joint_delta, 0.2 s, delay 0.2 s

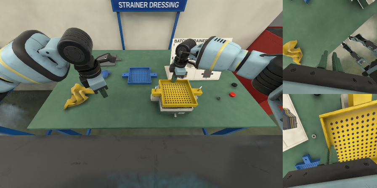R joints 106 32 -97 77 -90 81 135, 574 -207 130, -1 0 -100, -100 -1 1, 6. L joints 101 42 -73 122 90 -102 21, 396 166 235, 1 -1 -100, -85 -53 0, 16. Torso joints 465. Base. Head 0 54. Camera 149 0 573, 58 0 -81, 0 -100 0

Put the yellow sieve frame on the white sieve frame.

R495497499495501500497495 B500500500 E500500
